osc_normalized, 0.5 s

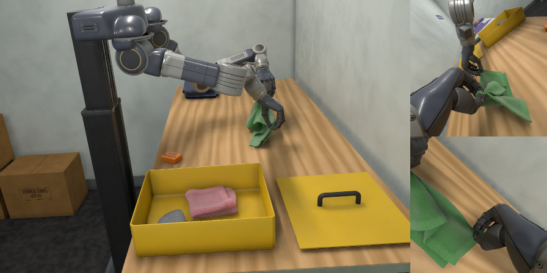R 533 40 89, -9 -1 -100, 100 1 -9, 2, tips 16 43 122, 21 60 125, 4 61 125, -13 56 122, -28 58 110. L 522 217 150, 0 -26 -97, -2 97 -26, 1, tips 18 -42 122, 21 -59 125, 4 -57 125, -12 -53 122, -27 -54 109. Base. Camera 325 -1381 639, -4 93 -38, 100 1 -8

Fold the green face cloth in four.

[-0.068, -0.153, 0.195, 0.011, -0.092, -0.004, 1.00, 0.000, 0.000, 0.000, 0.000, 0.000, 0.000, 0.000, 0.000, 0.000, 0.000, 0.000, 0.000, 0.000, 0.000, 0.000, -0.056, -0.063, 0.074, -0.014, 0.000, -0.012, 1.00, 0.000, 0.000, 0.000, 0.000, 0.000, 0.000, 0.000, 0.000, 0.000, 0.000, 0.000, 0.000, 0.000, 0.000, 0.000, 0.000, 0.000, 0.000]
